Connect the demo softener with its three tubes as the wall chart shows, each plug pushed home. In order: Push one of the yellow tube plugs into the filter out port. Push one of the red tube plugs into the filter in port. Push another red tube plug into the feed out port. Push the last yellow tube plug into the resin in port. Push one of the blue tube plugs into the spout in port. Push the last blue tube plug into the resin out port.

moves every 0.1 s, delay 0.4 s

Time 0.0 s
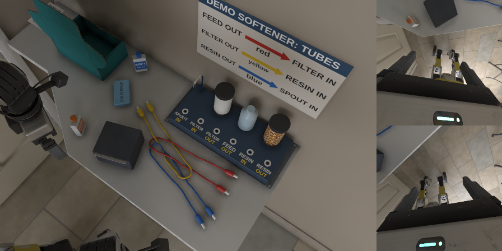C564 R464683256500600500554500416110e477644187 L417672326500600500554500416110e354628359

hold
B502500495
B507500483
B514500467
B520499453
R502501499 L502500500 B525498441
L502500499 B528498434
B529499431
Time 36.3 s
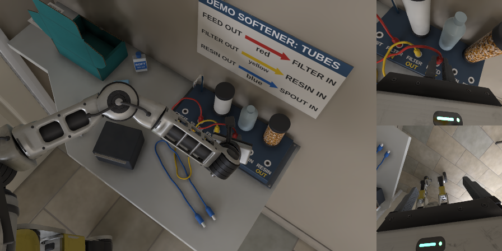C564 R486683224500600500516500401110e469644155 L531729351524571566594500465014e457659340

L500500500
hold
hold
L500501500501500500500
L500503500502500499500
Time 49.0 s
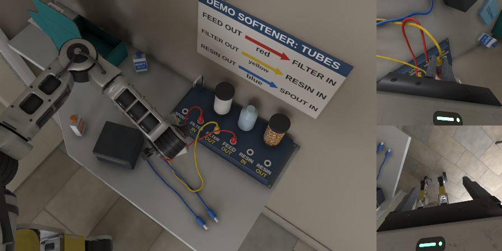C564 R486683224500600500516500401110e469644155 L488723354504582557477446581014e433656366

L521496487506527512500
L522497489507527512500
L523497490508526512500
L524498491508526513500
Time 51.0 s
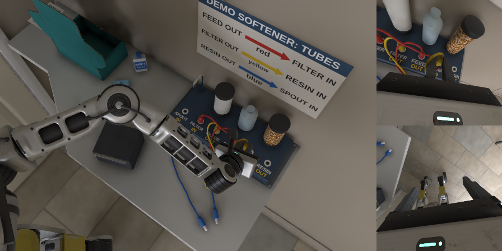C564 R486683224500600500516500401110e469644155 L541724342544563564585493448014e459658335

hold
L500500500
hold
hold
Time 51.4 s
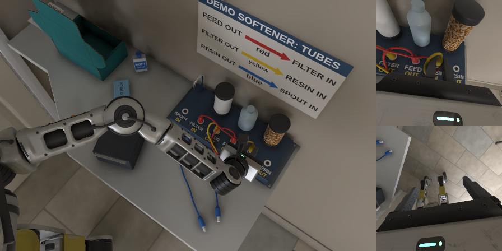C564 R486683224500600500516500401110e469644155 L543730343546562564581500442014e460663334

L498500498
L495499496
L493496495
L492493495
L495488496
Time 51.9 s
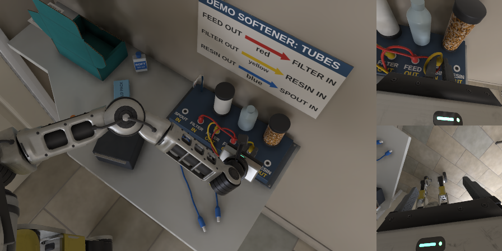C564 R486683224500600500516500401110e469644155 L543730342546562564581500442014e460663334

L499485499
L505487503
L508491507
L508495506
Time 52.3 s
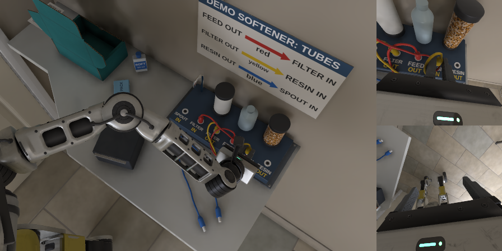C564 R486683224500600500516500401110e469644155 L540727340546561564581500442014e459660337

L506499504
L503501502
hold
hold
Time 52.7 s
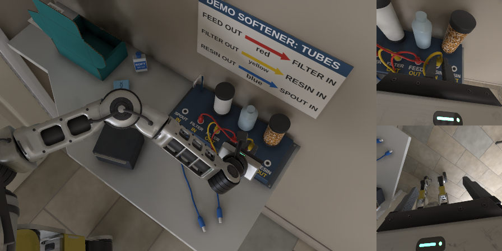C564 R486683224500600500516500401110e469644155 L543723342546562564581500442014e459658336

L500500500
hold
hold
hold
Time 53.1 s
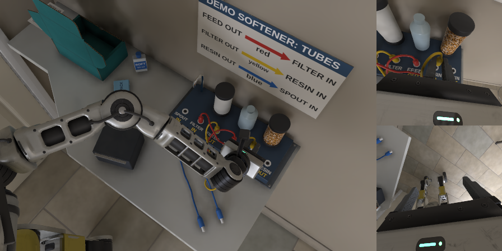C564 R486683224500600500516500401110e469644155 L543723343546562564581500442014e459659336

L499507500503500499500
L499515500505500498500
L499519499503500498500
L500518500
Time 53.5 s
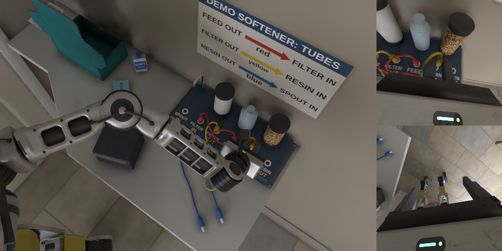C564 R486683224500600500516500401110e469644155 L543723343546562564581500442014e459659336

L500513500
L500508500
L501504501
L501502502
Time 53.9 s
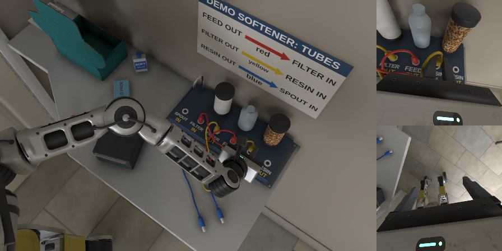C564 R486683224500600500516500401110e469644155 L543730343547558567581500442014e460664334

L499501501
L498501500
L498501499
L498501497
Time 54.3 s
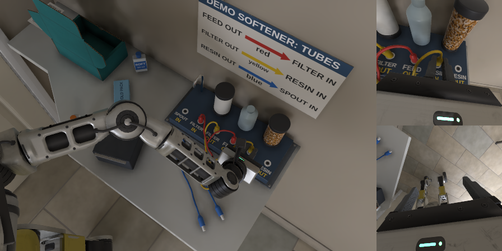C564 R486683224500600500516500401110e469644155 L543732343548558566581500442014e460665333

L500501497
L501501498
L500502499
L499503500
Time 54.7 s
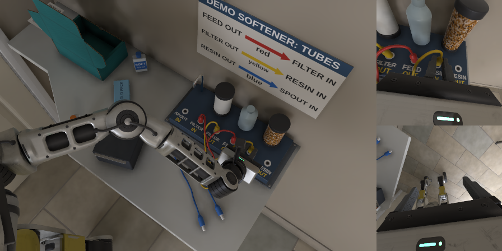C564 R486683224500600500516500401110e469644155 L543732343548557566581500442014e460665333

L499505500
L499505500
L500505500
hold
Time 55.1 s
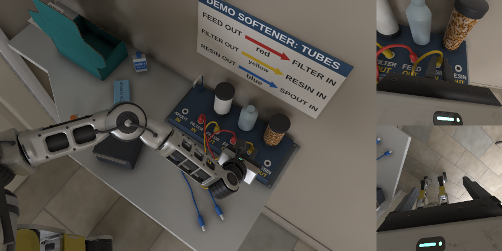C564 R486683224500600500516500401110e469644155 L543732343548557567581500442014e460665333

hold
L500509500
L500513500
L499514500
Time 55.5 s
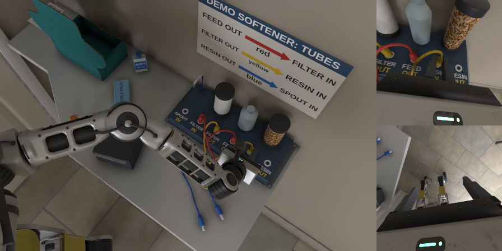C564 R485683224500600500516500401110e469644155 L543733343548557567581500442014e460666333

L499517500498501502500
hold
L499512499
L499507499498500502500
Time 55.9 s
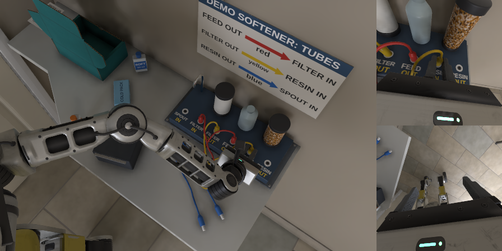C564 R485683224500600500516500401110e469644155 L543734343548556567582500442014e461667332

L499503499
L499501499
L499499499499500501500
hold
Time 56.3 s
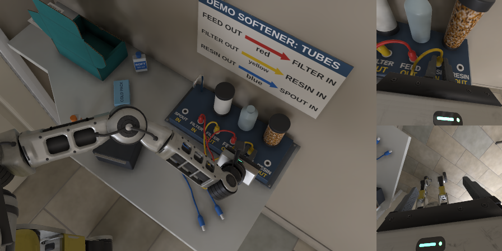C564 R485683224500600500516500401110e469644155 L543735343548556567581500442014e461668332

hold
L499499499500500501518
hold
hold
hold
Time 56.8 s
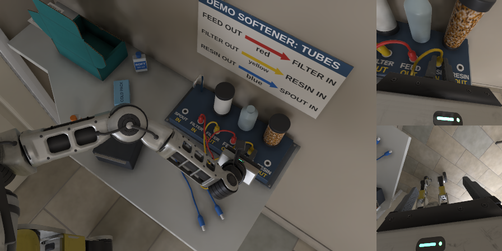C564 R486683224500600500516500401110e469644155 L544735343548557567581500442014e460667332

L499498499
L497495496500500499500
L493491491
L489486485
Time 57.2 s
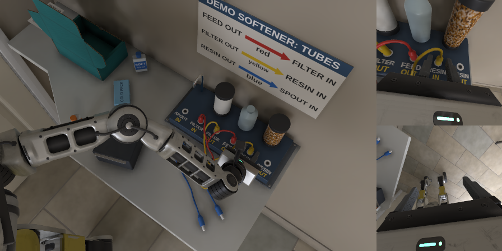C564 R486683224500600500516500401110e469644155 L543735343547558567581501442032e461667332

L486483480499500500500
L484483478497500500500
L483488480491499500500
L482495482483498499500
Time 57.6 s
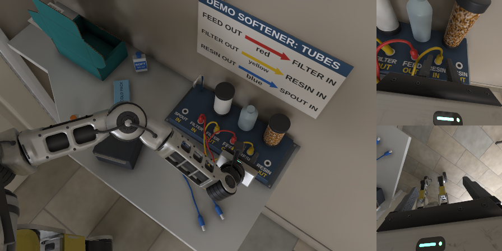C564 R486683224500600500516500401110e469644155 L541732340548557566581500442032e460663334

L482501483477496499500
L481505484473495500500
L481507484471494501500
L481507484470493501500
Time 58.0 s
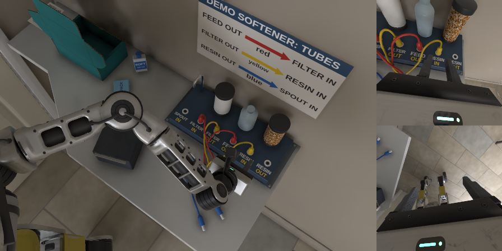C564 R486683224500600500516500401110e469644155 L534726331548563561581494442032e457657339

L481507483470491502500
L481507483470491503500
L482506483471490504500
L482505483471490505500
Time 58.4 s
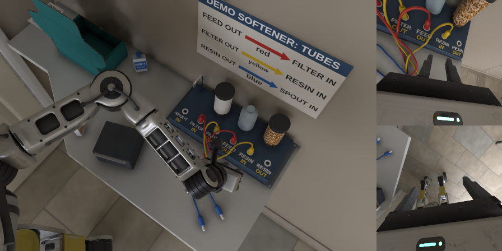C564 R486683224500600500516500401110e469644155 L526728324544583535586473456032e450657351

L482504483471490506500e481509517
L482504484472490506500
L482503483472491507500
L483503483472491508500
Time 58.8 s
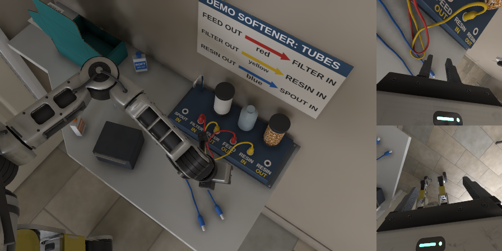C564 R486683224500600500516500401110e469644155 L518730316537593501592464483032e441662360

L483503484472491509500
L483503485473493510500
L486504486476495510500
L490507487481496508500
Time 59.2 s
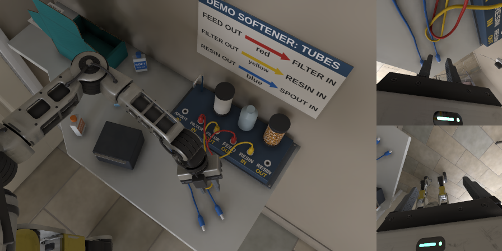C564 R486683224500600500516500401110e469644155 L510732309530589467595472511032e433667366

L493510489487497506500
L496510492
L499507496498500501500
L500504498
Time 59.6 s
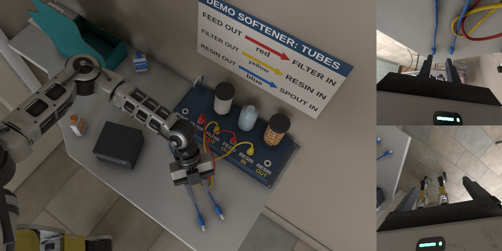C564 R486683224500600500516500401110e469644155 L503733303523575438596494528032e428675368

hold
L500500500
hold
hold
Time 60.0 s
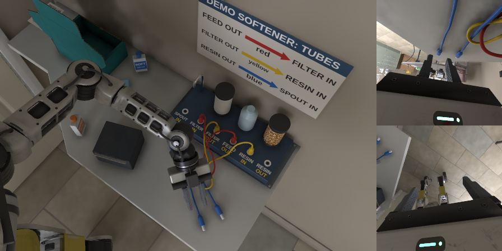C564 R486683224500600500516500401110e469644155 L502737300521571432595500530032e428678368

L501504496
L503509491
L504514487
L505516486
L505515486
L504513488
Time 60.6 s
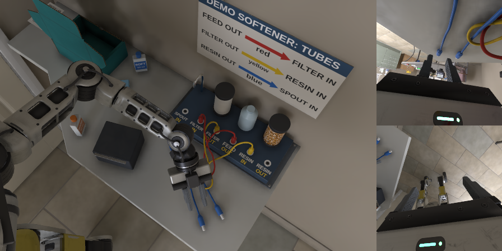C564 R486683224500600500516500401110e469644155 L502738299521571432595500530032e429679367

L503508492
L502504496
hold
L500502499500500500503
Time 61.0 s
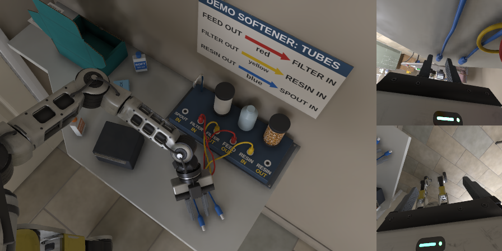C564 R486683224500600500516500401110e469644155 L504744293521571432595500530032e433682364

hold
L500502499500500500467
hold
hold
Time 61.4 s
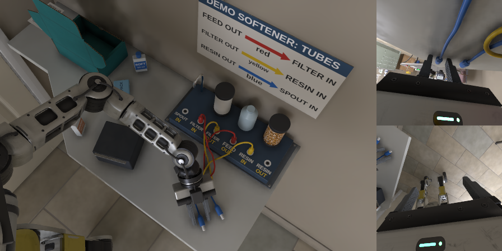C564 R486683224500600500516500401110e469644155 L505746291521571432595500530033e434683362

hold
hold
hold
L499497500
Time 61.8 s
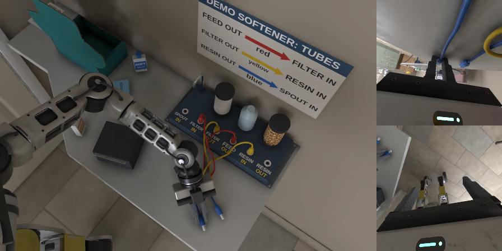C564 R486683224500600500516500401110e469644155 L505746291521570432595500530014e434683362

L499491502502500499500
L498483510506501498500
L495480520511503497500e495475511
L491481531518506495500e492469513
L487484540524508493500
L483486546526509493500
L480486549527510494500
